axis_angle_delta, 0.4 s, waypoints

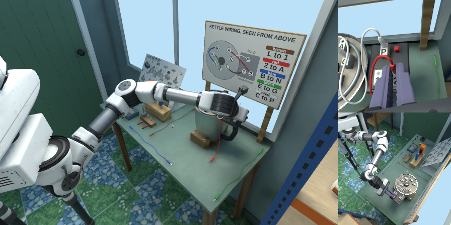R 917 87 243, 62 43 -65, 58 -82 1, 7. Base. Camera 503 -428 726, 19 78 -60, 96 -27 -5

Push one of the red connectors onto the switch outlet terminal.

position: 0.1 0.0 -1.3; rotation: -0.40 0.90 -0.18 0.3; gripper: 0.0
